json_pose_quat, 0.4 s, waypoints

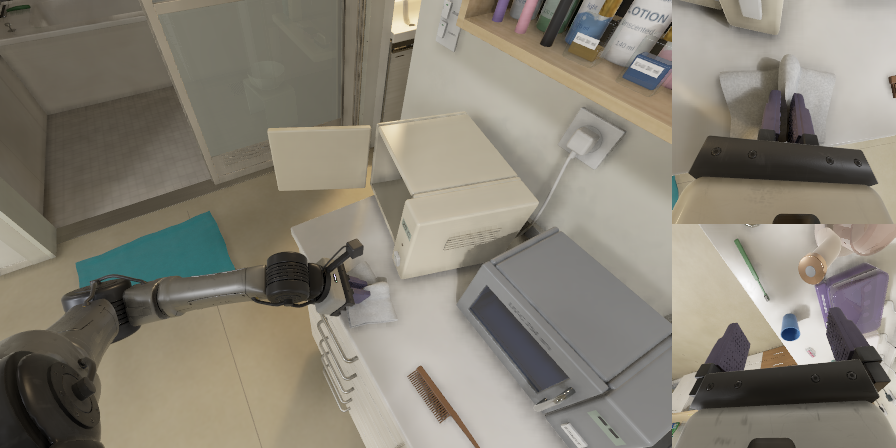R 360 -506 294, 0 0 -100, 88 -47 0, 94. L 451 260 29, 68 -36 -64, -48 -88 0, 12. Base. Head 49 52. Camera 210 57 644, 41 47 -78, 75 -66 0
{"right": {"position": [0.360, -0.506, 0.294], "rotation": [0.001, 0.857, 0.515, 0.002], "gripper": 0.094}, "left": {"position": [0.451, 0.260, 0.029], "rotation": [0.103, 0.877, -0.223, 0.413], "gripper": 0.012}, "base": [0.000, 0.000, 0.000], "head": [0.848, 0.900]}

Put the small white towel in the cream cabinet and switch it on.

{"left": {"position": [0.461, 0.286, 0.070], "rotation": [0.127, 0.854, -0.226, 0.450], "gripper": 0.007}, "base": [0.000, 0.000, -0.001]}
